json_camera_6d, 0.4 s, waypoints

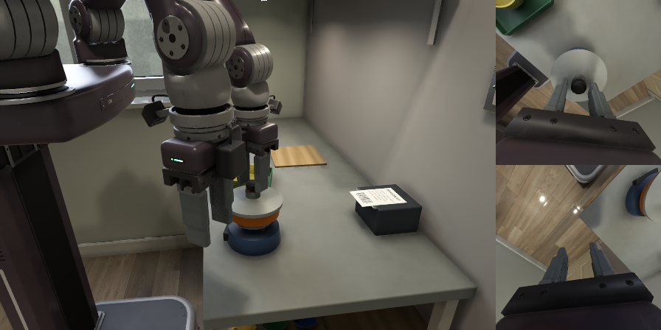R -47 75 410, 2 91 41, 47 -37 80, 43. L 9 32 640, 3 91 41, 71 28 -65, 40. Base. Camera 437, -2 -91 -41
{"right": {"position": [-0.047, 0.075, 0.410], "rotation": [-0.885, -0.173, 0.433, 0.466, -0.371, 0.803], "gripper": 0.043}, "left": {"position": [0.009, 0.032, 0.640], "rotation": [0.708, -0.310, 0.634, 0.705, 0.276, -0.653], "gripper": 0.040}, "base": [0.000, 0.000, 0.000]}

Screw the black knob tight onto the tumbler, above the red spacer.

{"right": {"position": [-0.048, 0.075, 0.410], "rotation": [-0.885, -0.173, 0.433, 0.466, -0.371, 0.803], "gripper": 0.043}, "left": {"position": [0.009, 0.031, 0.640], "rotation": [-0.080, -0.414, 0.907, 0.996, -0.058, 0.061], "gripper": 0.040}, "base": [0.000, 0.000, 0.000]}
